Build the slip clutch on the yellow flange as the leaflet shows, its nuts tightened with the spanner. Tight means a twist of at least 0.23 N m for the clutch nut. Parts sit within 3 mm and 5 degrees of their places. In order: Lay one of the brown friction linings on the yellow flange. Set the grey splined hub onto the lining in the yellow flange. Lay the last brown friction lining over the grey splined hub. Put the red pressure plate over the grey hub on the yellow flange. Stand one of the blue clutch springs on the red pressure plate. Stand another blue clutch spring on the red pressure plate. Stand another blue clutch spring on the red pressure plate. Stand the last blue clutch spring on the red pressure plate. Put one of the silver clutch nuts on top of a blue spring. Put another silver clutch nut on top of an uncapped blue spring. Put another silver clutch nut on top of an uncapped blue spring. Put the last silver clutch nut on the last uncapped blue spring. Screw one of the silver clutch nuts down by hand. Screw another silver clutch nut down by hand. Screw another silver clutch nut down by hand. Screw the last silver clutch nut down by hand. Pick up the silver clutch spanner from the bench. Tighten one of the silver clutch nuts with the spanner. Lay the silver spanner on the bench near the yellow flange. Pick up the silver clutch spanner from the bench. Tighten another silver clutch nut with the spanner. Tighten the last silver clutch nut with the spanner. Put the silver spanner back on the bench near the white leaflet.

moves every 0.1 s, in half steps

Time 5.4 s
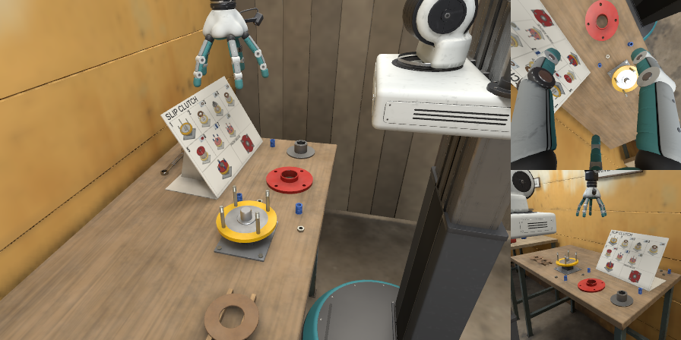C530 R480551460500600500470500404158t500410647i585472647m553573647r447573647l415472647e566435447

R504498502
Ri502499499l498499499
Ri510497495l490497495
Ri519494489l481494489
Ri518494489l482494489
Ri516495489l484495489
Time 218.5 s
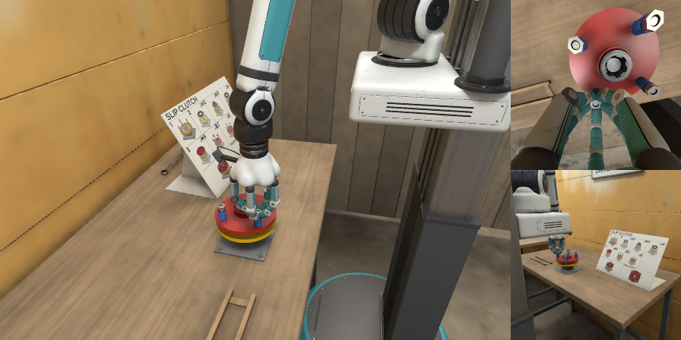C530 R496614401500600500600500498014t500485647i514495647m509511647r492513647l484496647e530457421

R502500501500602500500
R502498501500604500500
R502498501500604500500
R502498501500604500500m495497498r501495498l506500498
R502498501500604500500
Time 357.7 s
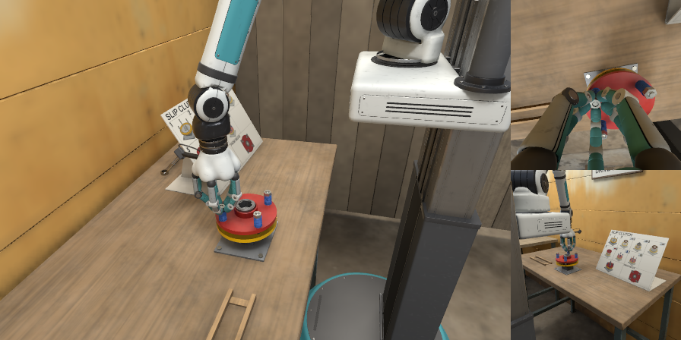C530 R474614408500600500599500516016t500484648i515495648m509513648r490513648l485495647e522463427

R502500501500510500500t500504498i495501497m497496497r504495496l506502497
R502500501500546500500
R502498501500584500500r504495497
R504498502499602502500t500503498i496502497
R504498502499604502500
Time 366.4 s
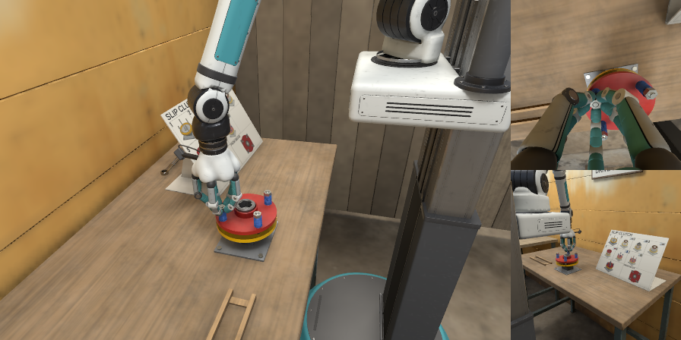C530 R474614408500600500599500516015t500485647i514496647m509512647r490513648l483494647e521463427

Rt500504498i497501498m498497498r503495497l507502498
R502498501499502502500
R502498501499534502500m498497498l506502498
R504498502500576500500i496501498m498497498
R504498502500598500500
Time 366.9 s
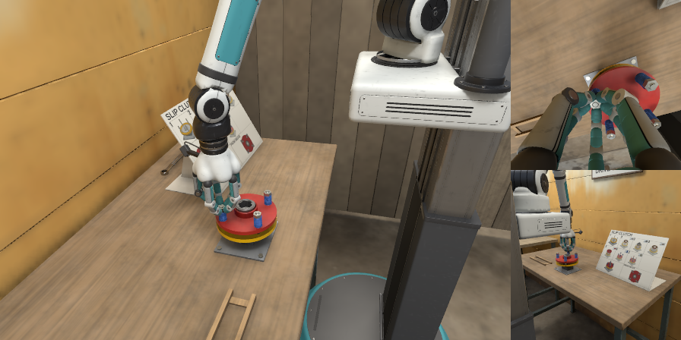C530 R474614408500600500599500488014t500485647i513495647m509511647r492513647l484495647e521463427

R502498501500602500500
R502498501500604500500
R502498501500604500500
R502498501500604500500
R502498501500604500500i497502498m497498498
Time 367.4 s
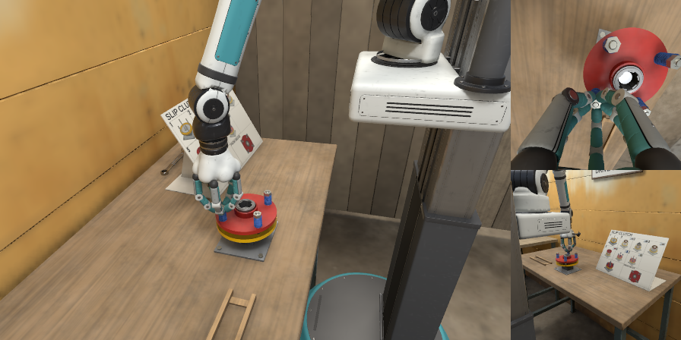C530 R474615408500600500546500411014t500485647i513495647m509511647r492514647l484495647e521463427

R501498503500604500500
R501498503500604500500
R502498501500602500500
R502498501500602500500
R501498503502604501500
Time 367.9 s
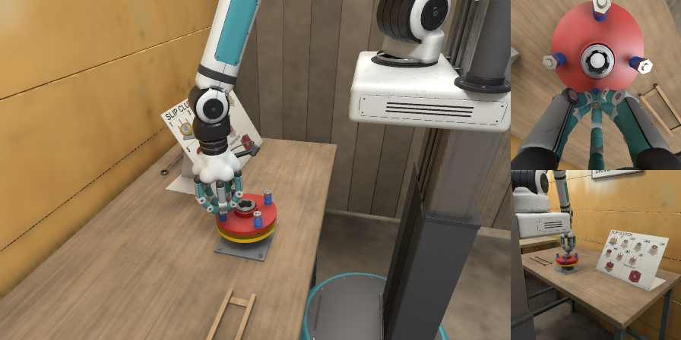C530 R474615408500600500453500412014t500486647i514496647m509512647r492514647l484496647e521463427

R501498503502604501500
R501498503500604500500
R501498503499604502500
R501498503499604502500i497502498m496498498r501494497l504500498
R501498503500602500500
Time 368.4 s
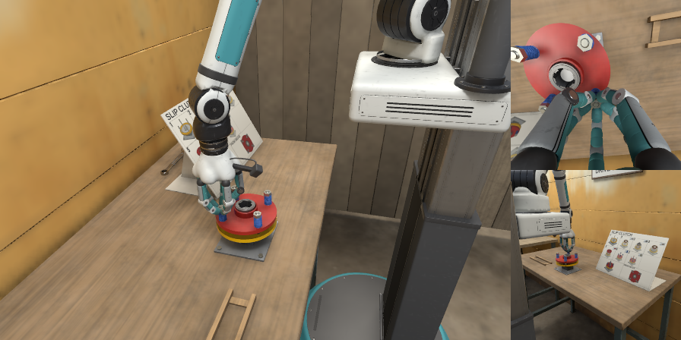C530 R474615408500600500400500490014t500485647i514496647m510512647r493514647l485495647e521463427

R503498504500602500500
R503498504500604500500
R503498504500604500500
R503498504500604500500
R503498504500604500500
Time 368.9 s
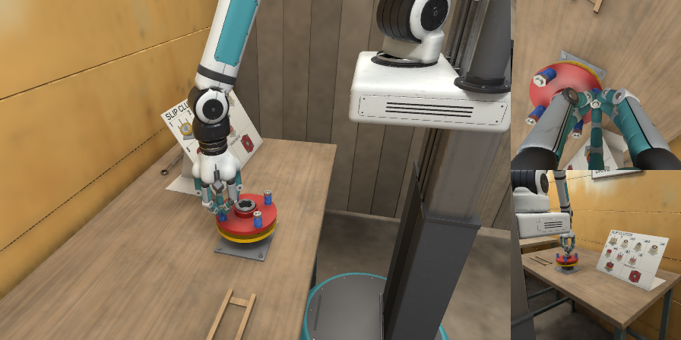C530 R474615408500600500436500577014t500485647i514496647m509512646r492513646l485495647e521463427

R503498504500604500500r500495498
R504498502502604501500
R504498502502604501500
R504498502500602500500m498498499
R504498502500602500500
